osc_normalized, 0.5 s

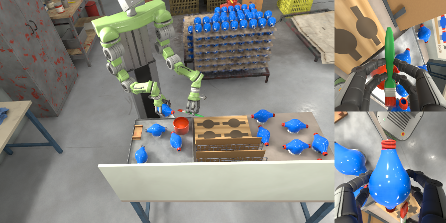R 416 -29 162, 3 22 -98, -52 84 17, 69, tips 19 -44 146, 18 42 147, -18 41 146, -18 -43 147. L 573 116 184, 41 -43 -81, 31 -77 56, 12, tips 18 12 146, 18 -16 146, -18 -11 145, -18 11 145. Base. Camera 1538 -411 1396, -65 23 -73, 45 88 -12

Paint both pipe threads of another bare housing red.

[0.187, -0.150, 0.199, -0.054, 0.014, -0.300, 0.13, 0.000, 0.000, 0.000, 0.000, 0.000, 0.000, 0.000, 0.000, 0.000, 0.000, 0.000, 0.000, 0.327, -0.104, -0.019, -0.001, 0.007, 0.009, 1.00, 0.000, 0.000, 0.000, 0.000, 0.000, 0.000, 0.000, 0.000, 0.000, 0.000, 0.000, 0.000, 0.000, 0.000, 0.000]
